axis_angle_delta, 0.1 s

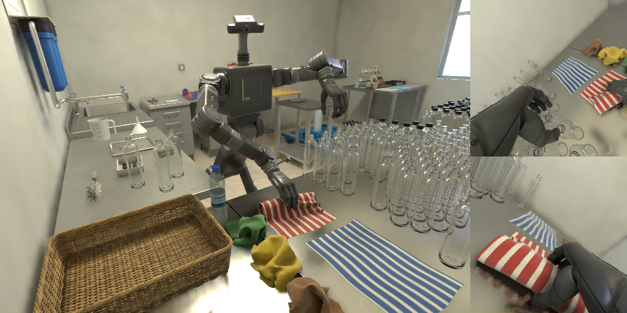R 526 -180 39, 37 -6 -93, 92 -15 37, 57, tips 17 0 124, 20 72 126, 4 72 126, -13 70 122, -28 88 110. L 503 54 363, 0 0 -100, -98 22 0, 45, tips 15 -17 124, 21 -77 125, 4 -77 125, -13 -77 121, -28 -79 110. Base. Camera 1122 -833 604, -77 51 -38, 57 82 -4

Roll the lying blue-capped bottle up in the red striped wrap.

right position: -0.4 0.2 0.5; rotation: -0.17 -0.99 0.00 6.7; gripper: 4.2; thumb: 0.0 3.1 -0.2; index: 0.0 -1.4 -0.3; middle: 0.0 -0.8 -0.2; ring: 0.1 -0.3 -0.1; little: 0.0 0.1 0.0
left position: 0.0 0.0 0.0; thumb: 0.0 0.0 0.0; index: 0.0 0.0 0.0; middle: 0.0 0.0 0.0; ring: 0.0 0.0 0.0; little: 0.0 0.0 0.0
base: 0.0 0.0 0.0
